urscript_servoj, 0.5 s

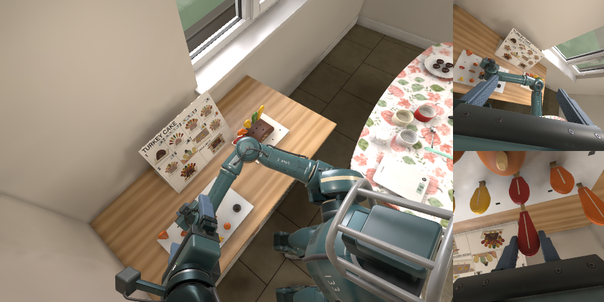R joints 98 25 -111 87 -123 83 107, 610 -189 128, 52 -42 -74, 62 78 0, 38. L joints 130 8 -55 43 -68 96 -144, 449 -23 651, 22 -74 -63, -51 -64 57, 110. Torso joints 376. Base. Camera 338 65 1114, 9 -47 -88, -100 -4 -8
servoj([1.7154, 0.4280, -1.9351, 1.5121, -2.1469, 1.4442, 1.8666]) # right
rq_move(168) # right
servoj([2.2649, 0.1342, -0.9556, 0.7569, -1.1801, 1.6678, -2.5202]) # left
rq_move(0) # left
set_torso([0.376])
set_base([0.000, 0.000, 0.0000])

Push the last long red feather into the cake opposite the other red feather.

servoj([1.8084, 0.8603, -1.9595, 1.9365, -2.2715, 1.4131, 1.9295]) # right
rq_move(181) # right
set_base([0.000, 0.000, 0.0002])
